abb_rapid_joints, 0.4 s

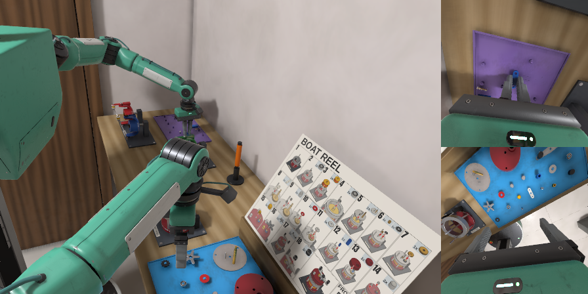R joints 69 54 -69 116 -99 98 -121, 518 -256 998, 0 0 -100, 0 -100 0, 110. L joints 47 75 -68 89 79 -70 -52, 508 570 825, 0 1 -100, -92 -40 0, 11. Torso joints 680. Base. Camera 530 -764 1536, 9 86 -50, 100 -6 8
T_ROB_R: MoveAbsJ [69.2,53.6,-69.4,115.5,-99.5,98.4,-121.0], vmax, fine, tool0;
T_ROB_R: g_MoveTo 110.0;
T_ROB_L: MoveAbsJ [46.9,75.2,-67.7,89.4,79.1,-70.4,-52.5], vmax, fine, tool0;
T_ROB_L: g_MoveTo 10.8;
Set_torso [679.8];
Set_base [0.0,0.0,0.0];

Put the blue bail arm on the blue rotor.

T_ROB_R: MoveAbsJ [69.2,53.6,-69.3,115.6,-99.5,98.4,-120.9], vmax, fine, tool0;
T_ROB_L: MoveAbsJ [47.1,80.2,-66.2,96.0,80.7,-72.4,-43.7], vmax, fine, tool0;
T_ROB_L: g_MoveTo 0.2;
